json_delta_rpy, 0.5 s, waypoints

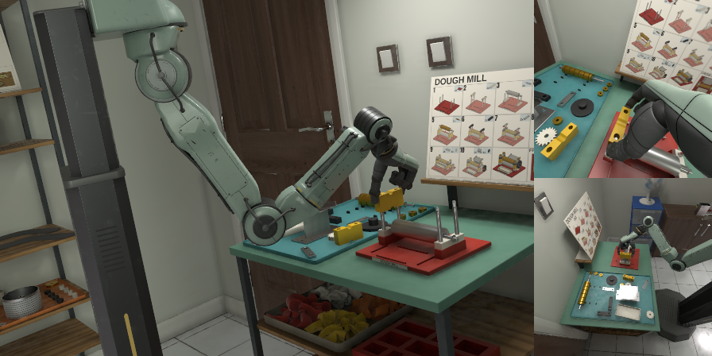R 608 -6 907, -9 35 -93, 97 23 -1, 53, tips 20 7 149, 19 104 150, 8 54 76, -13 52 67. Base. Camera -165 -1314 1300, 31 93 -20, 92 -35 -16

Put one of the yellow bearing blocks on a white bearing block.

{"arm": {"position": {"x": -0.4, "y": -0.3, "z": -51.8}, "rotation": {"roll": 0.0, "pitch": -0.1, "yaw": -0.1}, "grip": 0.33, "thumb": {"thumb_x": 0.6, "thumb_y": 11.5, "thumb_z": 0.0}, "index": {"index_x": 0.4, "index_y": -11.5, "index_z": 0.0}, "middle": {"middle_x": 0.0, "middle_y": 0.1, "middle_z": 0.0}, "ring": {"ring_x": 0.0, "ring_y": 0.2, "ring_z": 0.1}}}
